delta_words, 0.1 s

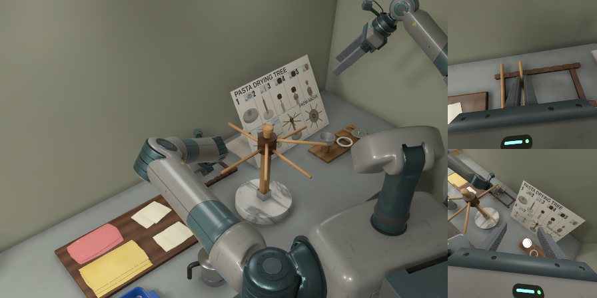R 364 741 1400, -59 79 17, 28 0 96, 85. L -134 1137 1319, -38 80 46, 77 0 64, 9. Base. Camera 1156, 0 61 79, 100 1 0

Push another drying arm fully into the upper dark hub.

R right 0 tipaway 0 L right 3 up 33 cw 2 close 9 B500500500
